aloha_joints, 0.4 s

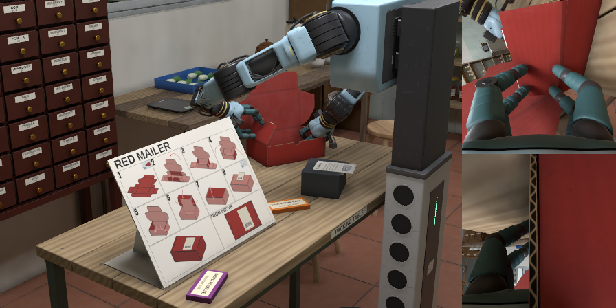R joints 39 51 -103 119 -11 -88 32, 366 -233 32, 65 -31 -69, 44 90 1, 5, tips 18 -11 129, 19 10 127, -19 9 128, -19 -12 129. L joints 60 16 -86 52 132 -66 -108, 468 -43 114, -34 -77 -54, 34 43 -83, 34, tips 18 26 132, 19 -23 131, -19 -23 131, -19 24 131. Torso joints 774. Base. Camera -692 1664 739, 56 -76 -33, -81 -59 -1
[1.054, 0.271, -1.504, 0.904, 2.299, -1.157, -1.889, 0.30, 0.018, 0.026, 0.132, 0.019, -0.023, 0.131, -0.019, -0.023, 0.131, -0.019, 0.024, 0.131, 0.677, 0.894, -1.794, 2.082, -0.191, -1.530, 0.550, 0.05, 0.018, -0.011, 0.129, 0.019, 0.010, 0.127, -0.019, 0.009, 0.128, -0.019, -0.012, 0.129, 0.774, 0.000, 0.000, 0.000]

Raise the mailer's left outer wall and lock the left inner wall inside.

[1.231, 0.321, -1.704, 1.223, 2.008, -0.925, -1.460, 0.55, 0.018, 0.037, 0.131, 0.019, -0.041, 0.131, -0.019, -0.037, 0.131, -0.019, 0.037, 0.131, 0.653, 0.860, -1.818, 2.026, -0.261, -1.549, 0.584, 0.00, 0.018, -0.006, 0.127, 0.019, 0.005, 0.125, -0.019, -0.001, 0.123, -0.019, 0.000, 0.123, 0.773, 0.000, 0.000, 0.000]
